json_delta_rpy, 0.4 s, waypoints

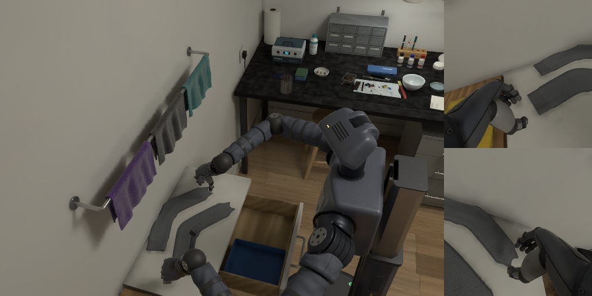R 603 -116 202, 0 0 -100, 90 -43 0, 42, tips 15 18 125, 21 75 125, 4 75 125, -12 76 121, -27 78 110. L 544 293 216, -5 -31 -95, -98 -18 11, 38, tips 15 -21 124, 21 -73 126, 4 -73 125, -12 -74 122, -28 -76 109. Base. Camera 104 915 1458, 27 -68 -68, -95 -32 -6

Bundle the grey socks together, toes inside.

{"right": {"position": {"x": 0.1, "y": -0.1, "z": 0.4}, "thumb": {"thumb_x": 0.2, "thumb_y": 0.0, "thumb_z": 0.0}, "index": {"index_x": -0.6, "index_y": 0.7, "index_z": 0.0}, "middle": {"middle_x": 0.0, "middle_y": -0.1, "middle_z": 0.0}, "ring": {"ring_x": 0.0, "ring_y": -0.3, "ring_z": 0.0}, "little": {"little_x": -0.2, "little_y": 0.5, "little_z": 0.0}}, "left": {"position": {"x": 72.4, "y": -85.7, "z": 24.7}, "rotation": {"roll": 12.5, "pitch": -1.8, "yaw": -7.4}, "thumb": {"thumb_x": 0.0, "thumb_y": 0.3, "thumb_z": 0.0}, "index": {"index_x": 0.0, "index_y": -0.1, "index_z": 0.2}, "middle": {"middle_x": 0.0, "middle_y": -0.1, "middle_z": 0.0}, "ring": {"ring_x": 0.0, "ring_y": 0.2, "ring_z": 0.0}, "little": {"little_x": 0.1, "little_y": 0.1, "little_z": 0.0}}}
